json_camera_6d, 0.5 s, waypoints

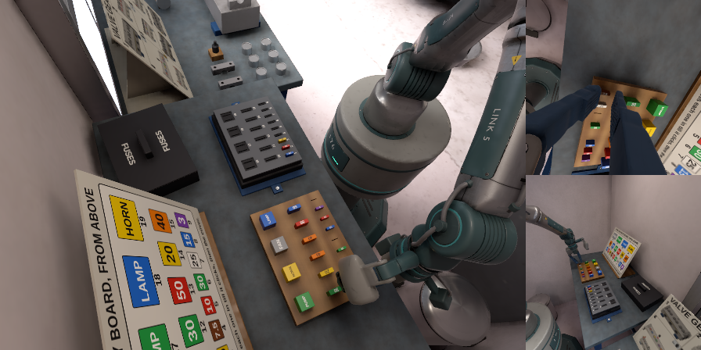R 190 208 596, -31 54 78, -87 17 -46, 21. Camera 1524, 7 -48 -88
{"arm": {"position": [0.190, 0.208, 0.596], "rotation": [0.383, 0.825, -0.414, -0.870, 0.172, -0.462], "gripper": 0.021}}

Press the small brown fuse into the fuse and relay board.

{"arm": {"position": [0.189, 0.211, 0.600], "rotation": [0.387, 0.822, -0.418, -0.870, 0.174, -0.462], "gripper": 0.021}}
